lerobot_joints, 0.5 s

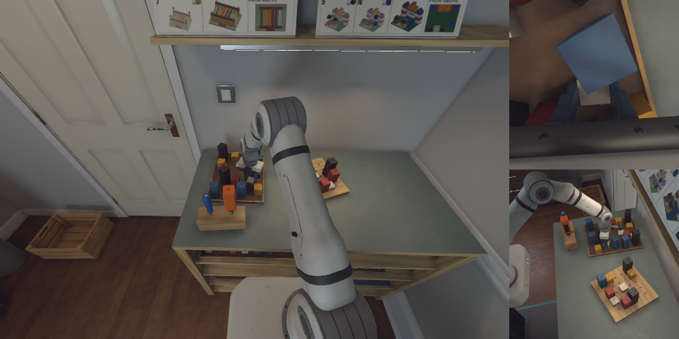R joints -17 50 91 0 39 37, 627 176 32, 0 0 -100, -33 -94 0, 37. Torso joints 583. Base. Camera 4 151 755, 69 1 -72, 1 -100 0
{"j1.pos": -17.3, "j2.pos": 50.3, "j3.pos": 90.8, "j4.pos": -0.1, "j5.pos": 39.0, "j6.pos": 36.9, "grip.pos": 33, "t1.pos": 582.9, "forward.pos": 0.0, "left.pos": 0.0, "turn_left.pos": 0.0}

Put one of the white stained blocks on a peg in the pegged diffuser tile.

{"j1.pos": -17.3, "j2.pos": 47.4, "j3.pos": 91.2, "j4.pos": -0.1, "j5.pos": 41.5, "j6.pos": 36.9, "grip.pos": 26, "t1.pos": 583.0, "forward.pos": 0.1, "left.pos": 0.0, "turn_left.pos": 0.0}
